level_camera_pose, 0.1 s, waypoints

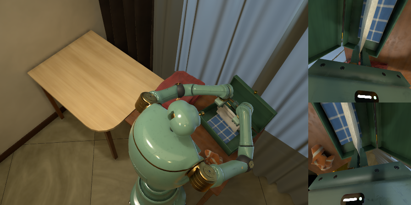R 563 1378 732, 20 97 14, 81 -25 54, 4. L 475 1378 864, 20 97 14, -80 25 -54, 7. Base. Camera 1615, 1 84 54, 100 -2 0
R641844433520597514581475554004 L619845466520597514420525446007 B500500500

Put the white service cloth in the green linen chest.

R649848440520597514581475553000 L628848473520597513419524446005 B500501500
